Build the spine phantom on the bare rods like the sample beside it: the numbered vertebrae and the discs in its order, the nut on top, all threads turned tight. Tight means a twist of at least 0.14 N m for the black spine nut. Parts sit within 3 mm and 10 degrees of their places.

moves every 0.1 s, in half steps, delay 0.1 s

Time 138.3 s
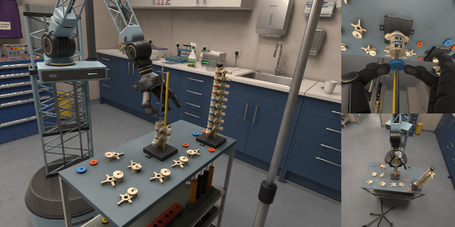C522 R491595481538590477556498583030t500470658i530601674m500523660r470601673e407442535

R499534502
R500522500
hold
hold
hold
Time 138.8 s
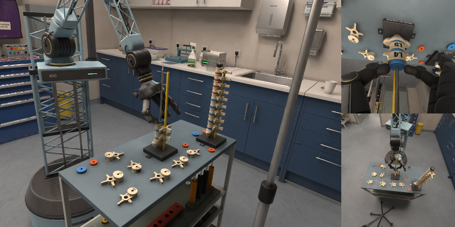C522 R492601481538590477556497583030t500470658i530601674m500523660r470601673e410445533

hold
R500502500m500496498
Rt500501500m500499500
R500502500t500499500m500501500
R498502499
R497502501t500498500m500502500
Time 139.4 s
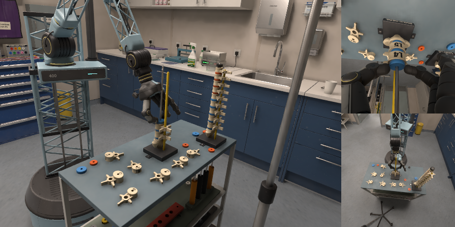C522 R492601481538590477556498583031t500470658i530601674m500524660r470601673e410445533

R497500503t500498500
R492494506t500496500m500504500
R482486509t500494500i500508495m500508500r500508496
R467474512t500492505i500516490m500511502r500514491
R450466511t500492507i500516489m500510505r500518488
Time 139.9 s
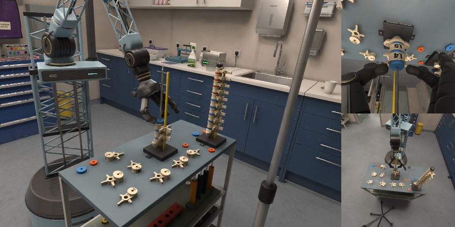C522 R488599483538590477556497583045t500464659i530608670m500532661r470607670e407442534

R432452495t500496504i500515489r500515490
R419444476t500499500i500510492r500510493
R410440458503500503500t500501499r500506495e411458496
R412442448508500509500t500501499i500503497e417466496
R417444439514502515500e435478494
